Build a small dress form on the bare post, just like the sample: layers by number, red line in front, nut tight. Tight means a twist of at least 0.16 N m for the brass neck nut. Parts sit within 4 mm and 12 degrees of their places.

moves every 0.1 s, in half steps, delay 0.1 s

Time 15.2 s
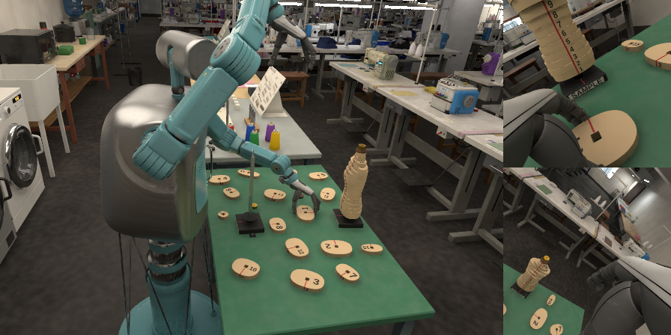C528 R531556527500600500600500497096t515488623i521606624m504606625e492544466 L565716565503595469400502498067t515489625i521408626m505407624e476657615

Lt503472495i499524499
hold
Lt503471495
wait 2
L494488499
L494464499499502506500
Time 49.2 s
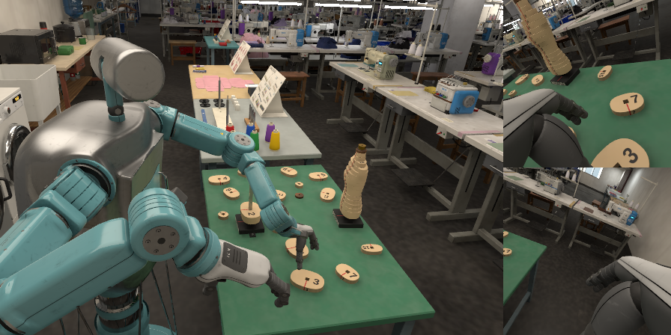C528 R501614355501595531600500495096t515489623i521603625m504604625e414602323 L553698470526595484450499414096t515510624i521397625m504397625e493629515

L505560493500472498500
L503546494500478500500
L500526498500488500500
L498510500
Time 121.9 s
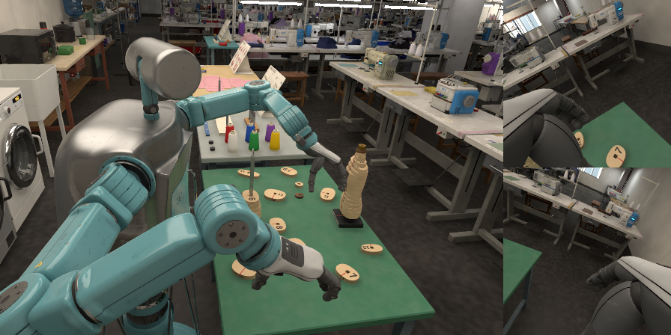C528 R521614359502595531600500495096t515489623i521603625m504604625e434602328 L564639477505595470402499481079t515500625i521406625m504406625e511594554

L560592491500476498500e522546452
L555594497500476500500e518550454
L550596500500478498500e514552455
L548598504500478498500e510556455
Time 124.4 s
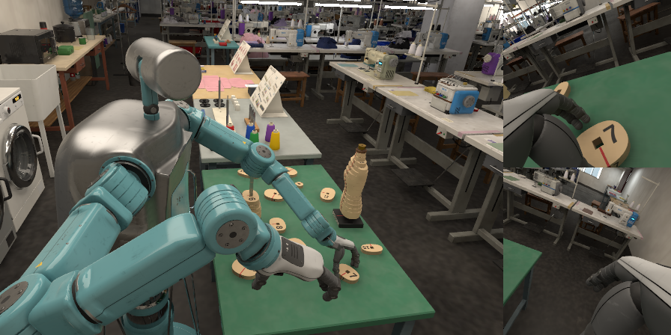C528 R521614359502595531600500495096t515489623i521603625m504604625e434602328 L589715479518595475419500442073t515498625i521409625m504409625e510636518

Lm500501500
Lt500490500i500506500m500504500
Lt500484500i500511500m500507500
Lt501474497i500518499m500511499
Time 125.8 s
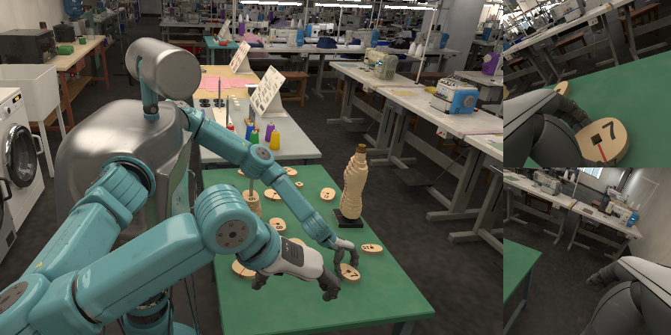C528 R521614359502595531600500495096t515489623i521603625m504604625e434602328 L589715479518595476419501442052t515486624i521418625m504419625e510635518

L498430498e521452541
L494416497e521448545
L487406494498504502500e518444551
L477402489500510502500e513442554
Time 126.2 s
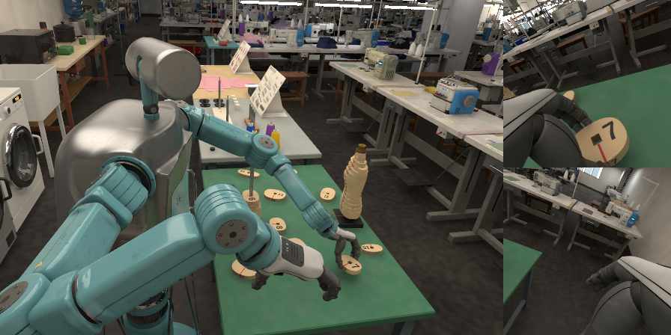C528 R521614359502595531600500495096t515489623i521603625m504604625e434602328 L588700478518595475419500442052t515486624i521419625m504419625e514625528

L468400486500520500500e511440556
L460404483500528500500e507442555
L452406484500530502500e501444557
L446410483500530502500e495446552
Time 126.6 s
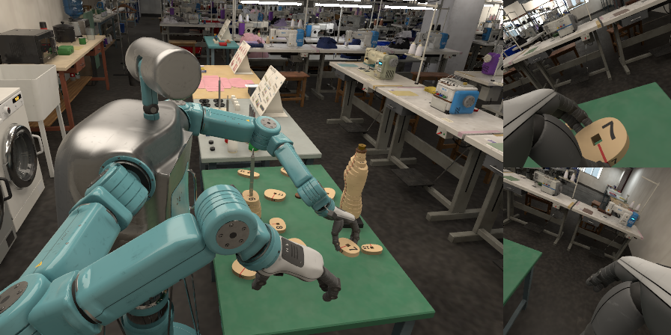C528 R521614359502595531600500495096t515489623i521603625m504604625e434602328 L580680475515595473411501455052t515486624i521419625m504419625e516613539

L440414482500532502500e494448546
L438416482500532502500e491450543
L433420486500532502500e489454543
L429420487500532500500e487454539
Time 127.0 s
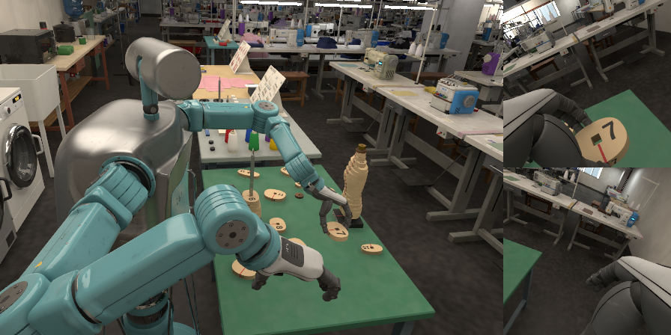C528 R521614359502595531600500495096t515489623i521603625m504604625e434602328 L567663471508595470403500475052t515486624i521419625m504419625e514603549

L425426488500532502500e485458536
L425426488500532502500e481456536
L422428492500530502500
L420430494500530500500
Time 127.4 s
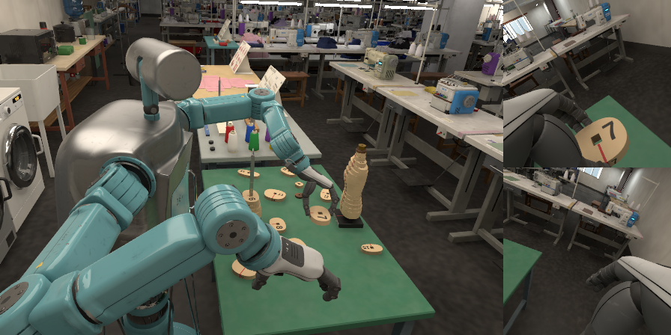C528 R521614359502595531600500495096t515489623i521603625m504604625e434601328 L552647469501595469400500497052t515486624i521419625m504419625e510594556

L420434494500532502500
L424438496500530502500
L430446497500526502500
L438454498500522502500e484472518
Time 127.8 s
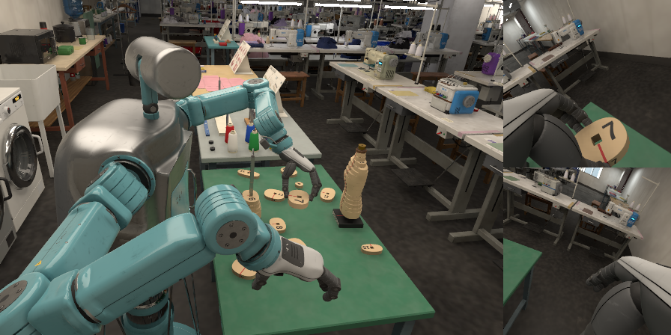C528 R521614359502595531600500495096t515489623i521603625m504604625e434601328 L535634469495595470402500518052t515486624i521419625m504419625e506588562

L452462500500516500500e486472512
L464472499500510500500
L478486499
L492494501500502502500
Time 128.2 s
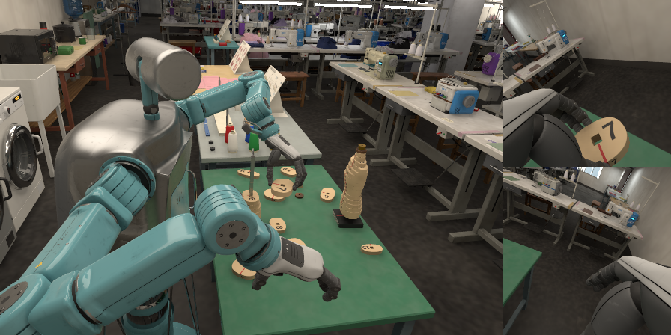C528 R521614359502595531600500495096t515489623i521603625m504604625e434602328 L526627469492595470404501527052t515486624i521419625m504419625e504584564

hold
L502500500
hold
B500502504
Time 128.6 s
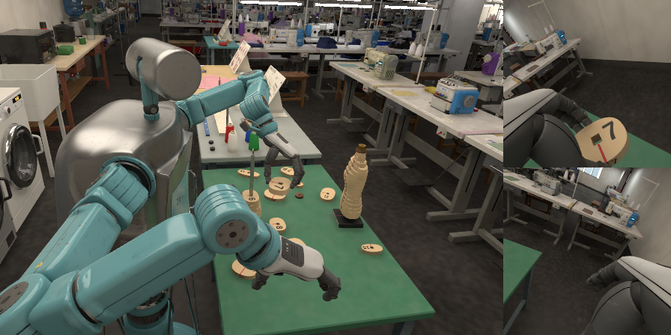C528 R521614359502595531600500495096t515489623i521603625m504604625e434602328 L525627469491595470404500528052t515486624i521419625m504419625e504584564

B500509514
B499518529
B499528543
B498535555
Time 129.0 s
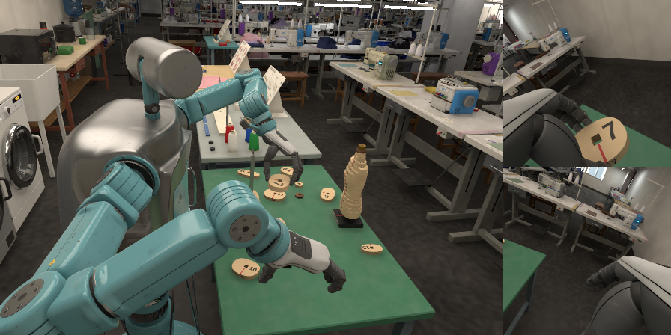C528 R527614370500595531600500501096t515489623i521603625m504604625e445602336 L525627480493595470402500522052t515486624i521419625m504419625e496584577

B498540564
B497543570
B497545572
B497544570
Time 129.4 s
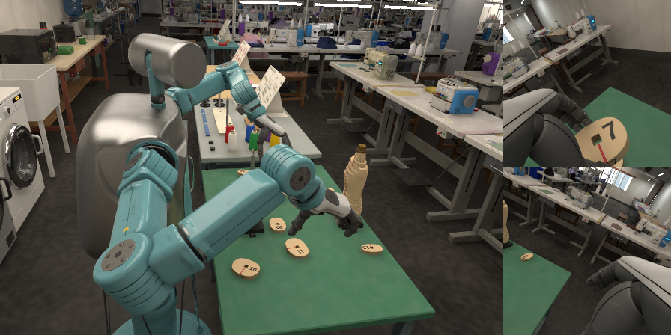C528 R543614410493595530598500520096t515489623i521603625m504604625e470602362 L519627518499595469400500502052t515486624i521419625m504419625e470584609

B497541565
B498536558
B499529547
B499520534
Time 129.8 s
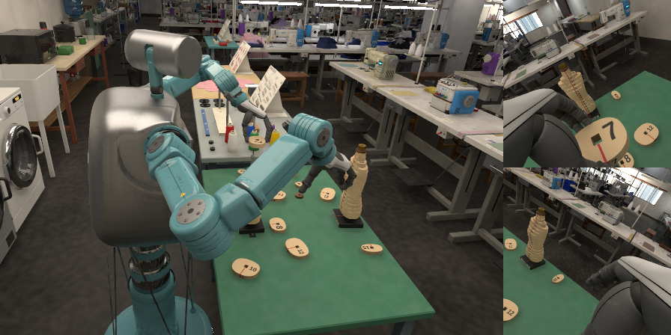C528 R550614452488595528592500539096t515489623i521603625m504604625e487602388 L506627553505595469401500483052t515486624i521419625m504419625e443584631

B499511519
hold
hold
hold
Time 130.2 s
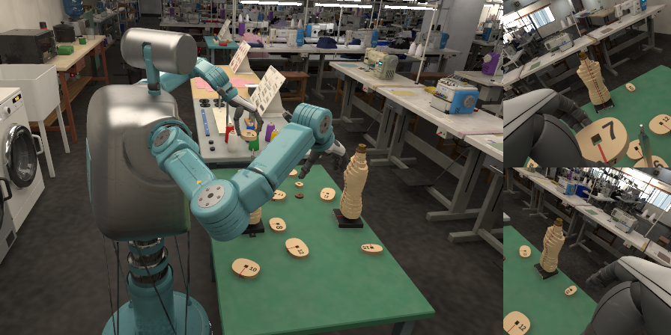C528 R551614462487595527590500543096t515489623i521603625m504604625e489602393 L502627561507595470402500479052t515486624i521419625m504419625e438584634

hold
hold
hold
hold
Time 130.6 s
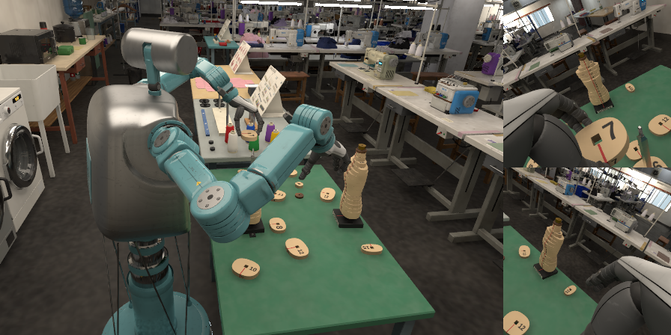C528 R551614462487595528590500543096t515489623i521603625m504604625e489602393 L502627560507595470402500479052t515486624i521419625m504419625e438584634

L505500474
L510502451502500498500
L516502438504502497500
L516502439
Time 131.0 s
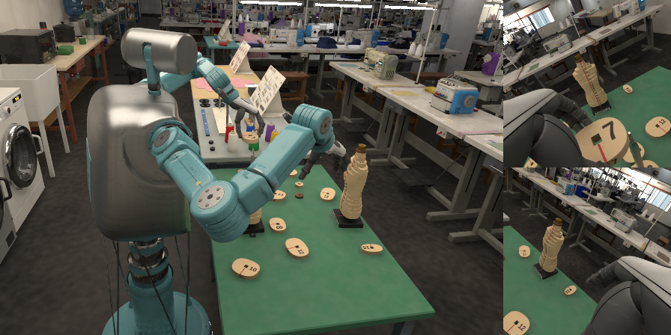C528 R551614462487595528590500543096t515489623i521603625m504604625e489602393 L504627552507595471402501479052t515486624i521419625m504419625e446582629

L510504453502500498500
L506508467
L504512480
L503516492
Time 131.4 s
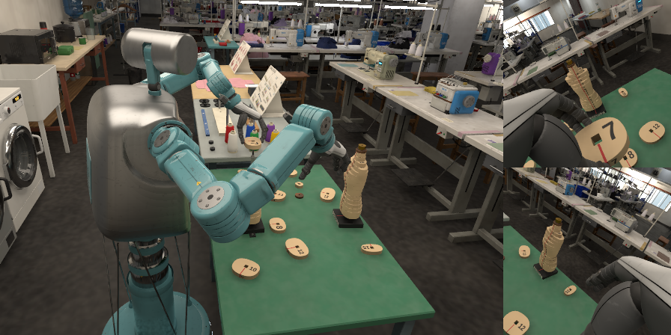C528 R551614462487595528590500543096t515489623i521603625m504604625e489602393 L506629545508596472402502479052t515486624i521419625m504419625e453582623

L500524498e504508499
L500534500e504510499
L500538500e506520501
L500538500e506524503
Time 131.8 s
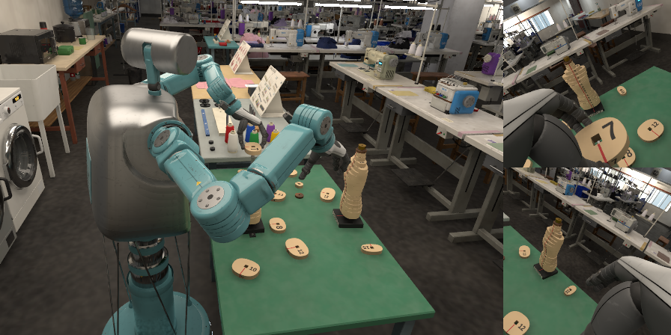C528 R551614462487595528590500543096t515489623i521603625m504604625e489602393 L506635544508596472402502479052t515486624i521419625m504419625e454585623

L498538500
L498540500
L500552500
L500568500
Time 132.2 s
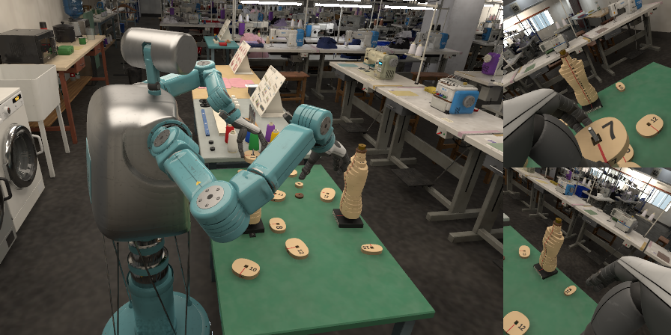C528 R551614462487595528590500543096t515489623i521603625m504604625e489602393 L506644544508596472402502479052t515486624i521419625m504419625e456591623

L500586500e510554497
L500600500e511562495
L500608500e507570495
L500606502e503572494
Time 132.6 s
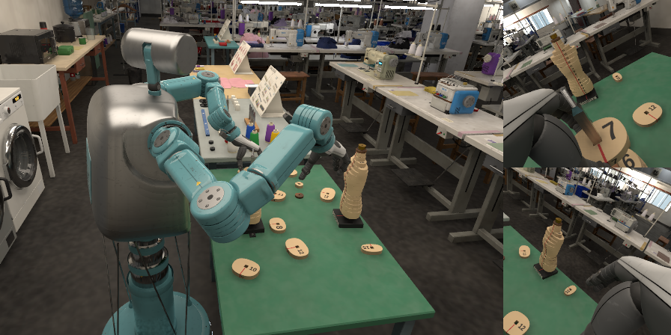C528 R551614462487595528590500543096t515489623i521603625m504604625e489602393 L506664544508596472402502479052t515486624i521419625m504419625e458604622

L498584502
L498560500
L500536500t503468492i498525495m501511497
L500524500
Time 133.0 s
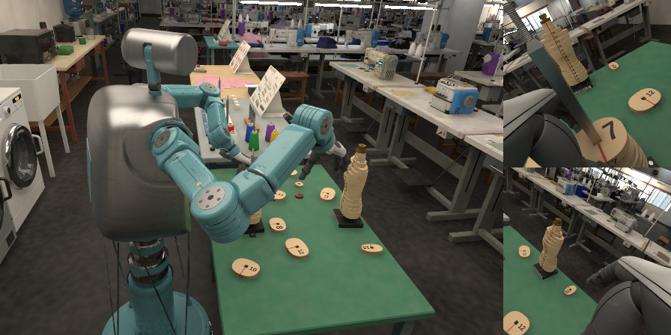C528 R551614462487595528590500543096t515489623i521603625m504604625e489602393 L506678544508596472402502479052t516486624i521419625m504419625e457613621

L500516500
L500512502
hold
hold
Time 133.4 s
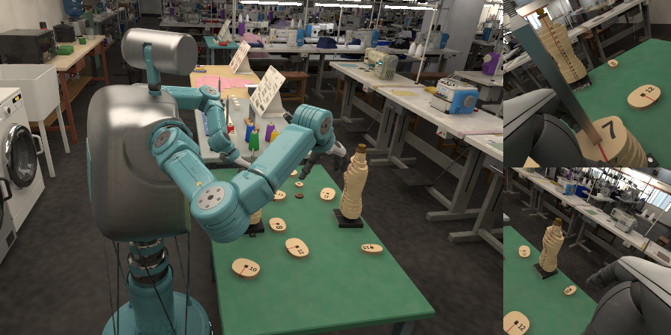C528 R551614462487595528590500543096t515489623i521603625m504604625e489602393 L506680544508596472402502479051t517486625i520419625m504420625e457615621

L500502500502500500500t501475495i500519497m501508498
Lt500492500i500506500m500503500
Lt500501500i500499500m500499500
Lt500501500m500499500
Lt500501500i500498500m500498500
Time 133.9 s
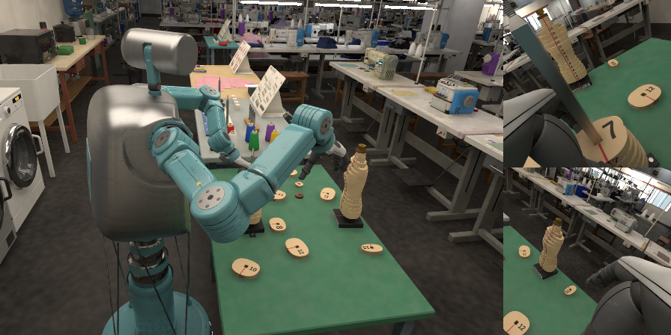C528 R551614462487595528590500543096t515489623i521603625m504604625e489602393 L506680544508596473402502479055t517488625i520417625m504418625e457615621

Lt500502500i500498500m500498500
Lt499506500i500495500m500494500
Lt499511499i500489500m500489500
Li501490500
Lt499506500i501495500
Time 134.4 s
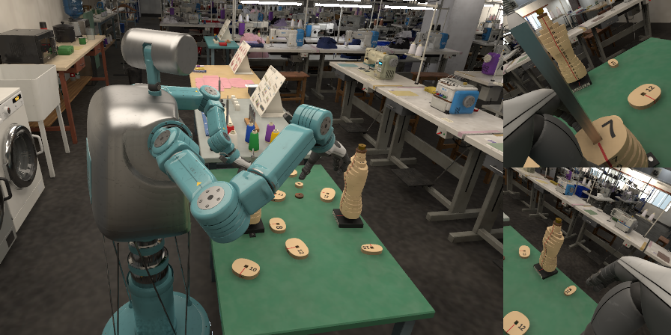C528 R551614462487595528590500543096t515489623i521603625m504604625e489602393 L506680544508596473402502479071t516496624i520409626m504410625e457615621

Li501500500m500499500
hold
L500496502t500503500i500498500m500497501
L497482512t500508500i500492500m500492501
L495468524t500512498i500491499m500487500e485466522
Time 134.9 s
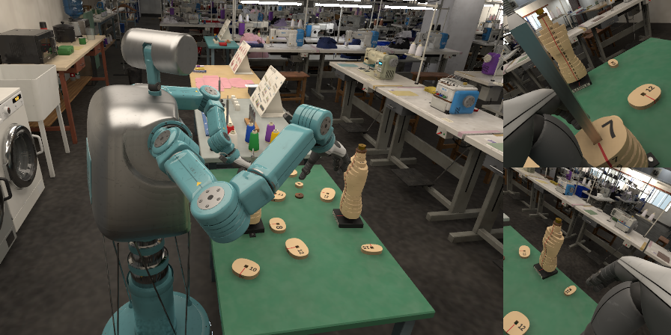C528 R551614462487595528590500543096t515489623i521603625m504604625e489602393 L506680545508596473402502479081t515501625i521405626m504405625e457614621

L491456541500502500500i500492499
L487450555500506500500i500495499
L483436554498518500500
L484422544498530502500t500501500e433422548
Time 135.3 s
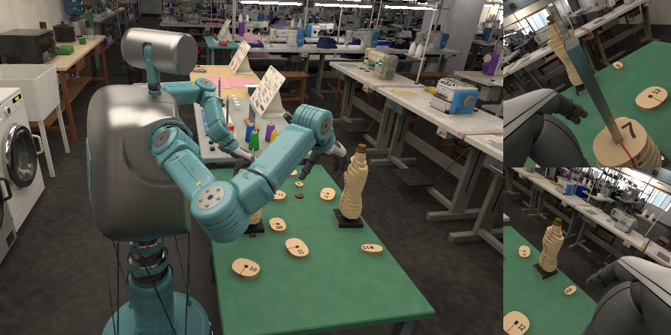C528 R551614462487595528590500543096t515489623i521603625m504604625e489602393 L503670554507596472402503483096t515512623i521394624m504394625e447604631

L487410527500536502500e446410529
L491404511500536502500e456412517
L496402499500536502500e467420504
L505402493500536502500e477424493
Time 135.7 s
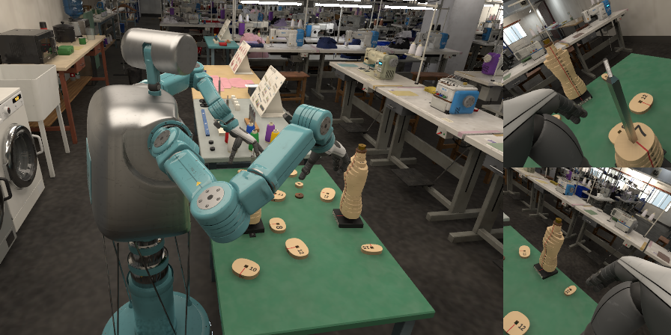C528 R551614462487595528590500543096t515489623i521603625m504604625e489602393 L500652559499596471400502507096t515513623i521395624m504394625e437587635

L514404488500536500500e490436487
L520410486498534502500
L526420487498532502500
L528436489500528502500
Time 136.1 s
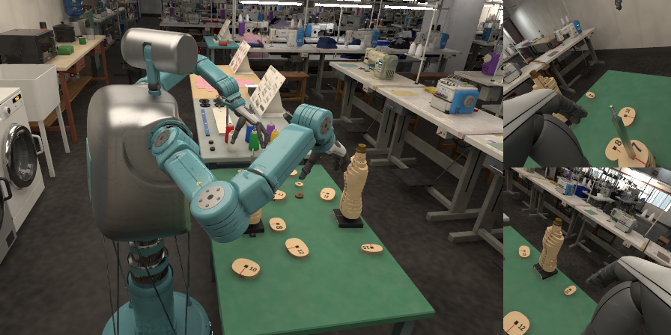C528 R551614462487595528590500543096t515489623i521603625m504604625e489602393 L503632556492596472405501532096t515512623i521395624m504394625e437577632

L527450491500522500500
L523462495498516500500
L512480498498510500500
hold
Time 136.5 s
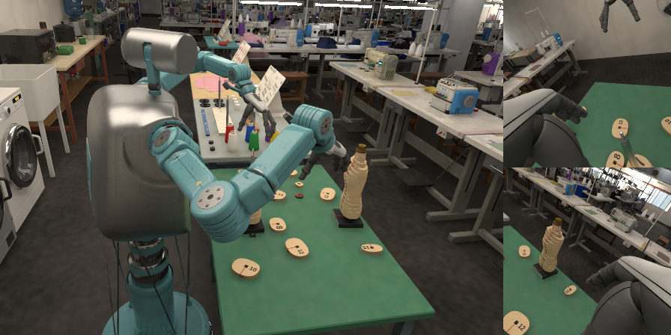C528 R551614462487595528590500543096t515489623i521603625m504604625e489602393 L508622555488595473411501545096t515512623i521395624m504394625e441577630

hold
hold
hold
L500500500 B503493500
B509481500
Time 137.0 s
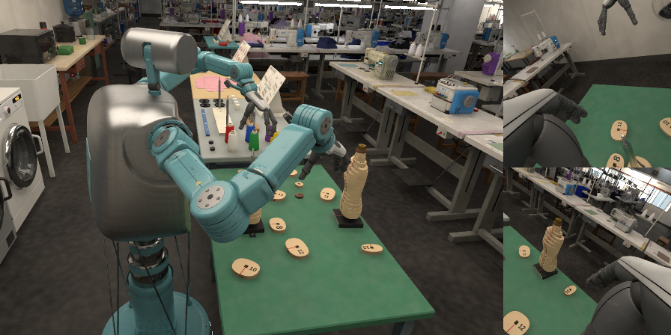C528 R551614462487595528590500543096t515489623i521603625m504604625e490602392 L508622555488595473411502546096t515512623i521395624m504394625e442578630

B516467500
B521457500
B522455500
B520461500
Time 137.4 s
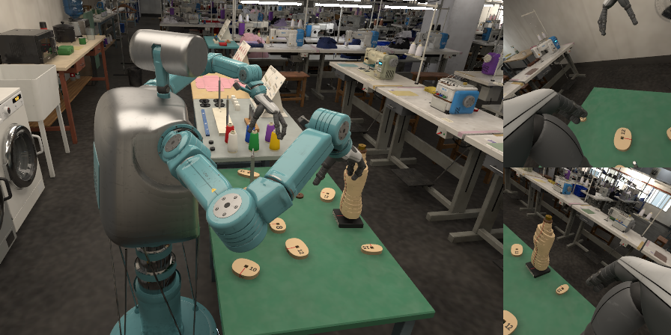C528 R564614451487595528590500543096t515489623i521603625m504604625e504602381 L522622544488595473411502546096t515512623i521395624m504394625e456578618

B514473500
B506488500
hold
hold
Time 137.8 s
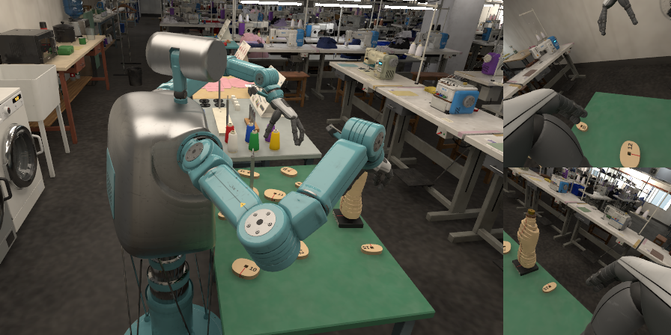C528 R573615444486595528590500543096t515489623i521603625m504604625e511602376 L531622537487595473411501546096t515512623i521395624m504394625e463577613

hold
hold
hold
hold
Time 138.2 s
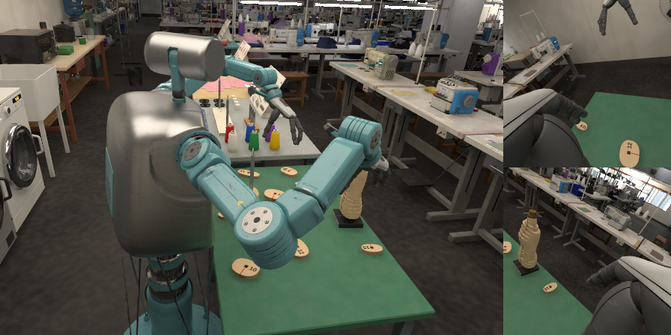C528 R572614445487595528590500543096t515489623i521603625m504604625e510602376 L530622538487595473411501546096t515512623i521395624m504394625e462578613

hold
hold
hold
hold
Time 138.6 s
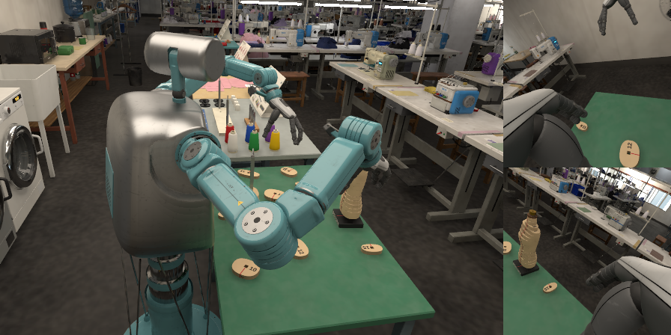C528 R572614445487595528590500543096t515489623i521603625m504604625e511602376 L530622538487595473411501546096t515512623i521395624m504394625e462578613

Lt500504498i500493497m500497499
Lt498512494i500485492m500490495
Lt500518490i500478486m500482489
Lt499519487i500481486m500482487
Lt498513489i500487488m501489490
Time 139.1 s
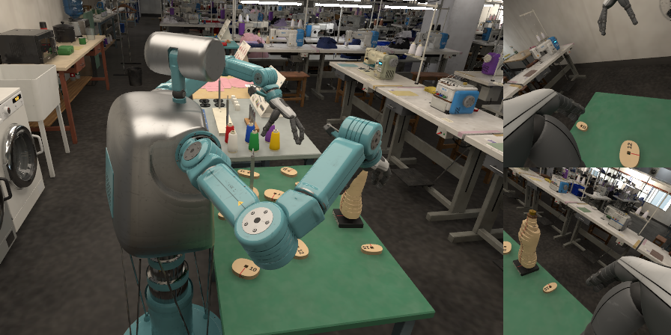C528 R572614445487595528590500543096t515489623i521603625m504604625e511602376 L530622538488595473411502546096t515526616i521379617m504381618e462578613

Lt500506493m501492492
Lt501503496
hold
L502506500500502500500t501496504i500506504m500504504
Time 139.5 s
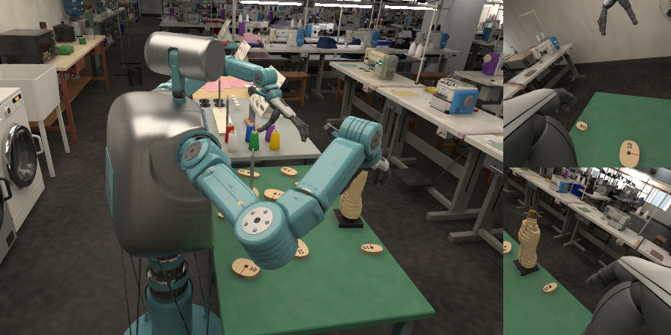C528 R572614445487595528590500543096t515489623i521603625m504604625e511602376 L530622538488595473411502546096t515536607i521370607m504371608e462578613

L504528502500508500500t500489509i500511509m500510509
L507552509500516500500t500488509i500513510m500511509
L512574520500524500500t500490507i500512509m500512509
L513588528500528500500t500494504i500513508m500512508
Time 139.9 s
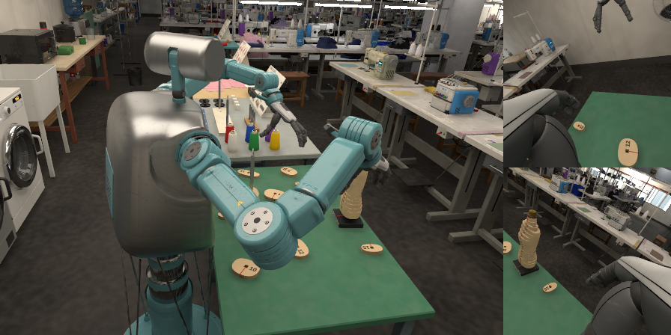C528 R572614445487595528590500543096t515489623i521603625m504604625e511602376 L531629539485595474415501553096t515526615i521381616m504380617e465585614

L512600532500532502500t500496502i500510506m500511507e518574502
L511606528500534502500t500497502i500506503m500505503e521572495
L510610519500536500500t500496502i500503502m500504502e524574487
L507612509502536500500t500493504e529574477
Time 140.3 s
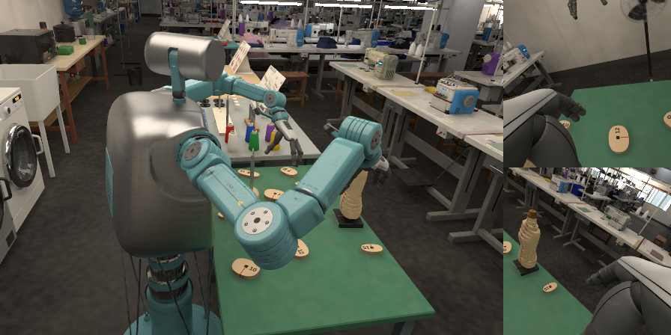C528 R572614445487595528590500543096t515489623i521603625m504604625e511602376 L533650545479595478430501571096t515520619i521392623m505391624e469601613

L506612499502534500500t500497501i500503501m500503501e532574470
L509612493500534500500t500503498i500501500m500501500e533572462
L507612489500534500500t500497501i500501500e536566452
L506612487502534498500t500490503i500505502m500503501e537564444
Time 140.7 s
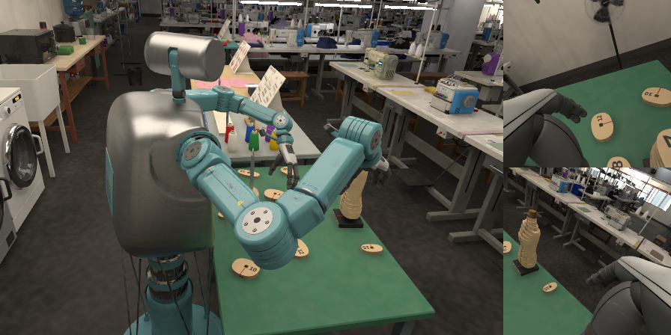C528 R572614445487595528590500543096t515489623i521603625m504604625e511602376 L535674545473595483450501586096t515517620i521394624m505393625e477616605

L504610484502534498500t500479505i500513503m500507501e536564436
L504606486502534500500t501475504i500517504m500509501e535562428
L505594489502530500500t500506499i500494498m500497499e534552424
L505580491502524498500e525542429
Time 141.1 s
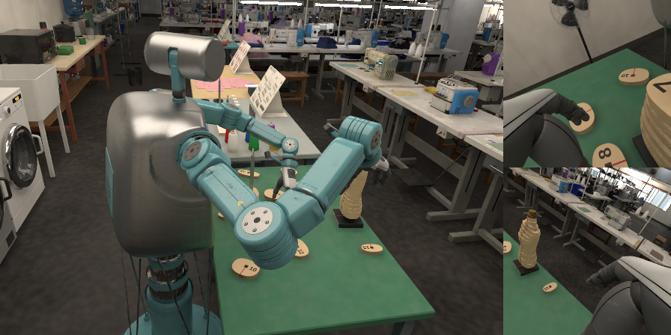C528 R572614445487595528590500543096t515489623i521603625m504604625e511602376 L535696542470595491472500596077t515496625i521408627m505400626e484629590

L503562494500514498500e515532443
L500544498
L500524500502502500500
hold
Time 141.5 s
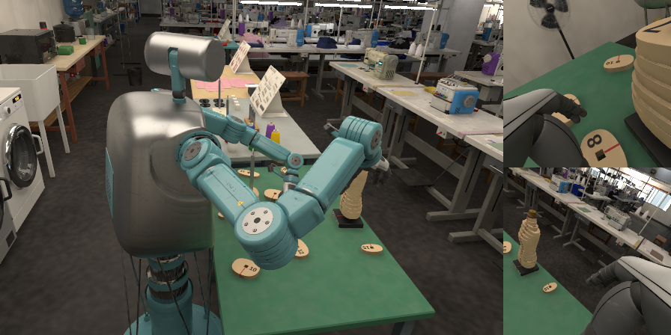C528 R572614445487595528590500543096t515489623i521603625m504604625e511602376 L536708541469595494481500598096t515513622i521393624m505393624e486634581

hold
hold
hold
hold
hold
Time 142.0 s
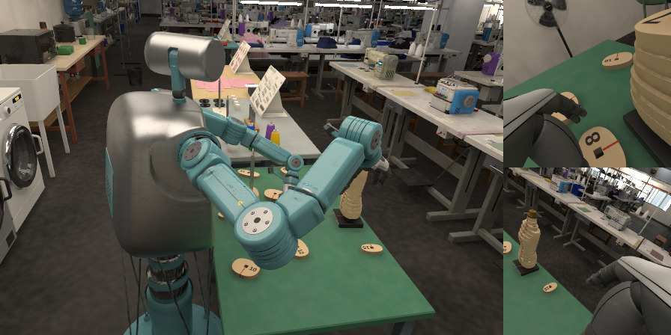C528 R572614445487595528590500543096t515489623i521603625m504604625e511602376 L536708541469595495481499598096t515513622i521393624m505393624e487634581

hold
L504508501500502500500
L506516499
L504526497500502500500
L500530498t500494502i500502501m500501501
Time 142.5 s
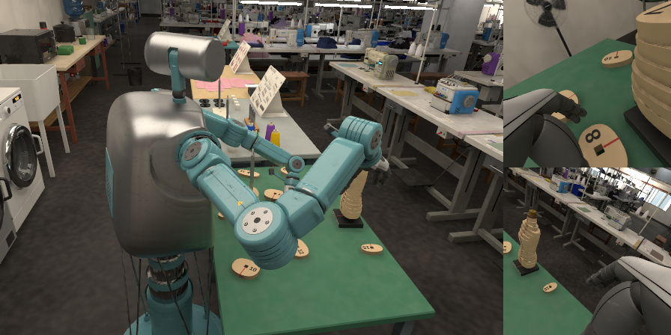C528 R572614445487595528590500543096t515489623i521603625m504604625e511602376 L537711541469595495482500598096t515513622i521393624m505393624e488636576

L500526500i500504502m500503501
L500520502m500504501
Li500503501m500505500
L500504500i500502500
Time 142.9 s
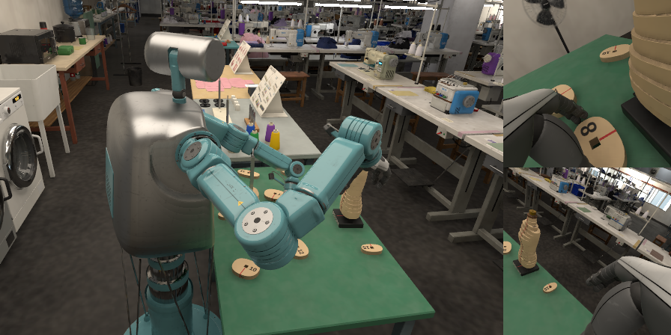C528 R572614445487595528590500543096t515489623i521603625m504604625e511602376 L537715541469595495483500598096t515508624i521397625m505396625e488638571

Lm499503500
L500502500500500500500t500494500i500505500m499506500
Li500505500
L500502502i500506500m499506501
